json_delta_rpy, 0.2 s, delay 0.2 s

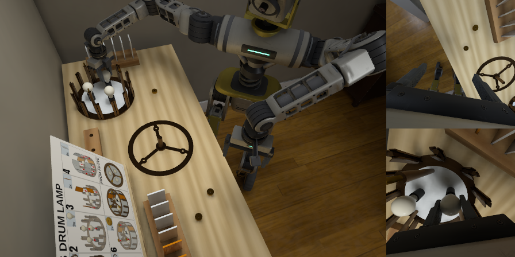R 129 -641 87, 0 0 -100, -98 21 0, 43. L 441 49 246, 0 0 -100, 0 -100 0, 110. Base. Camera 886 0 969, -56 -15 -81, -31 95 4

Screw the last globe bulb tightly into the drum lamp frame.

{"right": {"position": {"x": -0.2, "y": 0.9, "z": -0.1}, "rotation": {"roll": 0.0, "pitch": 0.0, "yaw": -23.8}, "grip": 0.30}}
